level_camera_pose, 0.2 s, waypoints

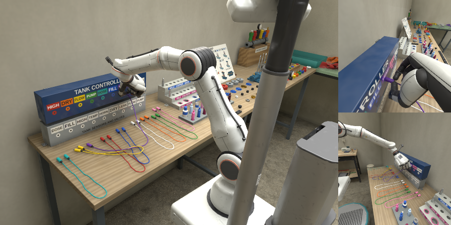R -202 582 1299, -37 86 35, 69 0 72, 0, tips 24 53 154, 26 81 157, 9 63 92, -14 60 82, -31 58 75. Base. Camera 746, 3 46 89, 100 -6 0
R450645575463586535569500572000t500500500i500500500m500500500r500500500l500500500 B500500500

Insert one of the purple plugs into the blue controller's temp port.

R450646575t500498500i500502500m500500498r500500498l500501499
